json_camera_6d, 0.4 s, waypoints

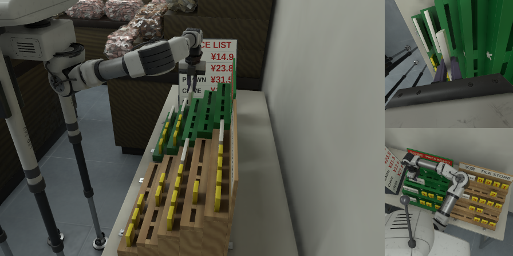R -3 -175 1291, -3 84 54, 99 9 -8, 11. Base. Camera 783, 3 -84 -54
{"arm": {"position": [-0.003, -0.175, 1.291], "rotation": [0.116, -0.532, 0.839, 0.993, 0.089, -0.081], "gripper": 0.011}, "base": [0.000, 0.000, 0.000]}

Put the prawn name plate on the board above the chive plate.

{"arm": {"position": [0.021, -0.178, 1.354], "rotation": [0.110, -0.526, 0.843, 0.994, 0.082, -0.078], "gripper": 0.000}, "base": [0.000, 0.000, -0.001]}
